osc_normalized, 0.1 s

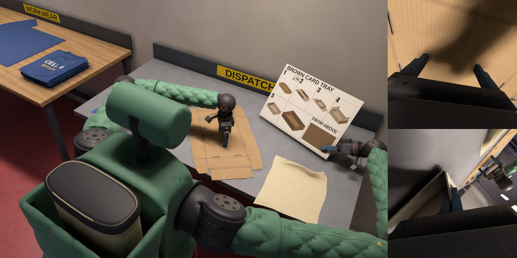R 840 -390 52, 3 89 -46, -82 29 49, 3. L 676 54 15, 0 0 -100, 77 63 0, 110. Base. Camera -368 -439 1054, 64 41 -65, 55 -83 2

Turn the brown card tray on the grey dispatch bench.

[0.053, -0.061, -0.002, 0.000, -0.005, 0.044, 1.00, -0.067, 0.025, 0.000, -0.001, -0.001, -0.062, -1.00, 0.000, 0.000, 0.000]
